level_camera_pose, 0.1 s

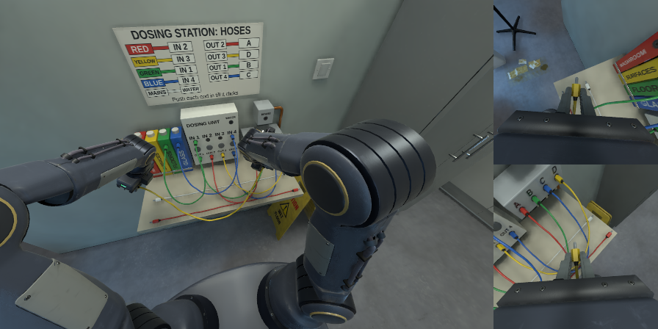R 73 494 458, 25 86 44, 88 0 -48, 16. L -399 488 350, -49 87 12, 24 0 97, 16. Base. Camera 706, 0 73 68, 100 0 0
R518623365525586544588500452016 L400622337451587512524500597016 B500500500

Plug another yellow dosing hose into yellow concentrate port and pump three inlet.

R509621366519586547593500462000 L399619342454587520540500592000
